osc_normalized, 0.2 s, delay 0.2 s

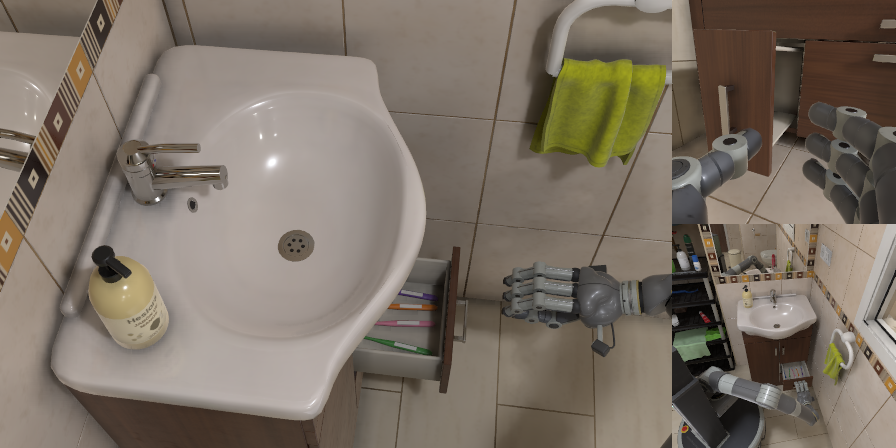R 474 -352 403, 67 66 -34, 24 25 94, 40, tips 0 -33 176, 30 30 178, 0 30 178, -30 30 178. Camera 94 256 1709, 46 -29 -84, -59 -80 -5

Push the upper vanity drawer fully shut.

[0.000, -0.001, -0.133, 0.000, 0.000, 0.000, 0.48, 0.000, 0.000, 0.000, 0.000, 0.000, 0.000, 0.000, 0.000, 0.000, 0.000, 0.000, 0.000]
